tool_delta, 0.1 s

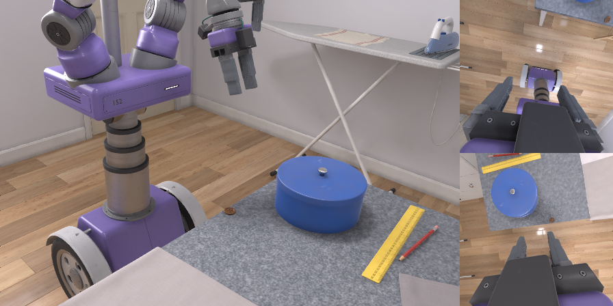R 41 279 873, 28 94 -21, -63 1 -78, 46. L 49 213 1177, 0 100 0, -66 0 -75, 94. Camera 551, 2 45 89, 100 -5 0

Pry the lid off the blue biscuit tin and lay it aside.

R532479542501513498500 L500500500
